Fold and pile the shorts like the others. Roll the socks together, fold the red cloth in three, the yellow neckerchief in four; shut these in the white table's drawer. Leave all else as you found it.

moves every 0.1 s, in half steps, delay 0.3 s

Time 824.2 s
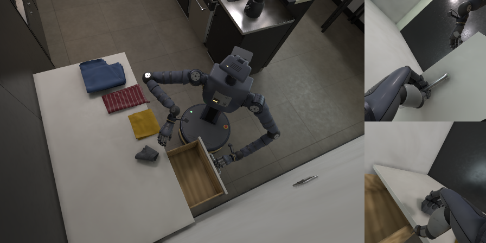C564 R516848374498587451450457425056t515511625i521582625m504582625r487583622l472585609e481817481 L608888349414537464535593514000t516457622i521449624m504451622r488449621l472441609e719857401

L528496506
L526496505
L522496503
L518496501
hold
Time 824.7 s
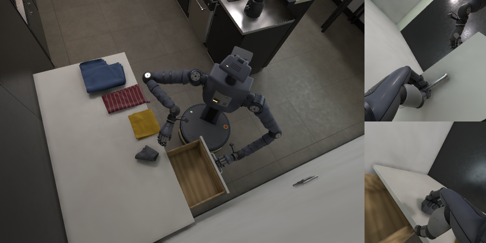C564 R517848374498587451450457425056t515511625i521582625m504582625r487583622l472585609e481817481 L611888351414537464535593514000t516457622i521449624m504451622r488449621l472441609e722855402

hold
L520496503
L526496505
L530496507
L529496505
L529496505
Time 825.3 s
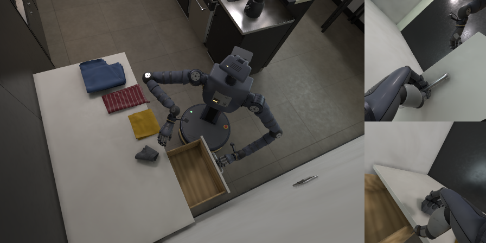C564 R516848374498587451450457425056t515511625i521582625m504582625r487583622l472585609e481817481 L613888351414537464535593514000t516457622i521449624m504451622r488449621l472441609e723854403

L528496506
L522496503
hold
hold
L522496503
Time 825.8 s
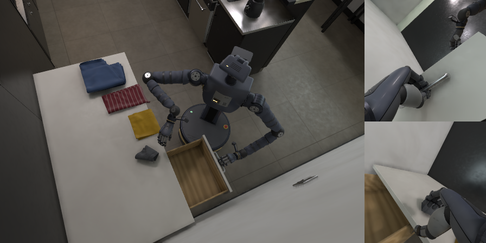C564 R516848374498587451450457425056t515511625i521582625m504582625r487583622l472585609e481817481 L616888353414537464535593514000t516457622i521449624m504451622r488449621l472441609e725852404

L533496507
L537496509
L536496508
L526496505
hold
